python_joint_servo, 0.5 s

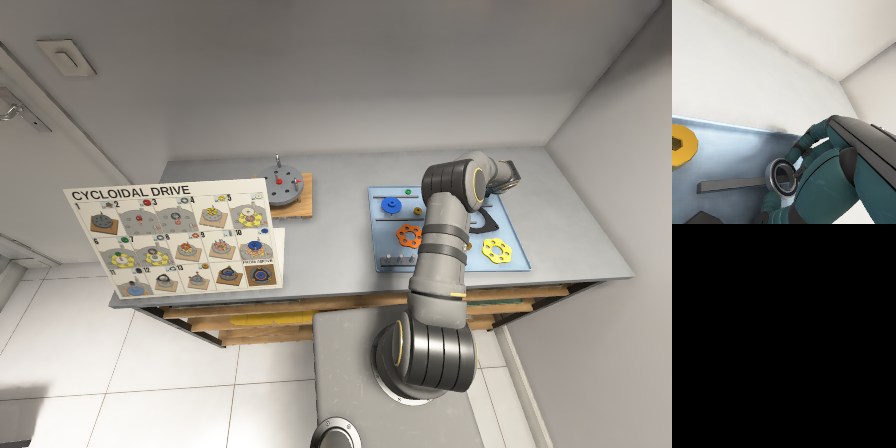R joints 14 65 -42 74 69 23 -33, 517 -390 7, 0 0 -100, 65 -76 0, 20, tips 14 17 91, 14 61 92, 6 37 62. Torso joints 531. Base. Head -6 57. Camera 10 151 690, 55 -6 -83, -10 -99 0
arm.servo_j([0.244, 1.133, -0.736, 1.297, 1.198, 0.405, -0.571])
arm.gripper.move(0.020)
arm.move_thumb(0.014, 0.017, 0.091)
arm.move_index(0.014, 0.061, 0.092)
arm.move_middle(0.006, 0.037, 0.062)
torso.move(0.531)
base.move(0.000, 0.000, 0.000)
head.move(-0.103, 0.987)

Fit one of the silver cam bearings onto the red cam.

arm.servo_j([0.243, 1.131, -0.737, 1.298, 1.197, 0.407, -0.570])
arm.gripper.move(0.002)
arm.move_thumb(0.014, 0.021, 0.090)
arm.move_index(0.015, 0.056, 0.090)
arm.move_middle(0.006, 0.037, 0.059)
